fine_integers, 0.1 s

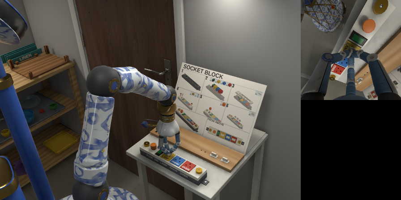R 431 128 71, -6 -1 -100, 96 27 -6, 4, tips 0 -12 147, 8 5 145, -7 5 146. Base. Camera -102 -731 934, 41 75 -52, 84 -53 -10
43130,12758,7110,-18724,-24719,699,410,0,-1233,14661,806,477,14470,-710,458,14559,0,0,0

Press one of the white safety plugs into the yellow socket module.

43152,12689,6582,-18718,-24680,659,0,0,-36,14061,677,-196,14221,-412,-387,14228,1,4,1
